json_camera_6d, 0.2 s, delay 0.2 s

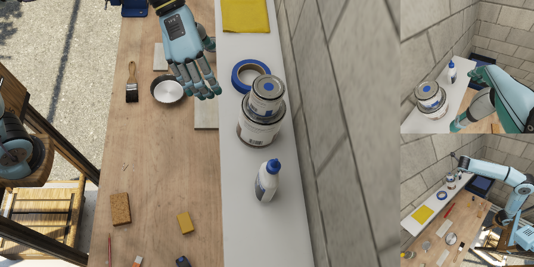R 25 -135 737, 49 41 77, 4 87 -49, 96, tips 15 -13 123, 22 106 124, 4 107 125, -12 107 122, -29 104 102. Camera 1263, 1 -49 -87
{"arm": {"position": [0.025, -0.135, 0.737], "rotation": [0.871, -0.270, -0.411, 0.039, 0.872, -0.489], "gripper": 0.096, "thumb": [0.015, -0.013, 0.123], "index": [0.022, 0.106, 0.124], "middle": [0.004, 0.107, 0.125], "ring": [-0.012, 0.107, 0.122], "little": [-0.029, 0.104, 0.102]}}

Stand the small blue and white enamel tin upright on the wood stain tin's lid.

{"arm": {"position": [0.023, -0.137, 0.738], "rotation": [0.871, -0.270, -0.411, 0.040, 0.872, -0.488], "gripper": 0.096, "thumb": [0.015, -0.013, 0.123], "index": [0.021, 0.106, 0.123], "middle": [0.004, 0.108, 0.125], "ring": [-0.012, 0.107, 0.122], "little": [-0.028, 0.105, 0.102]}}
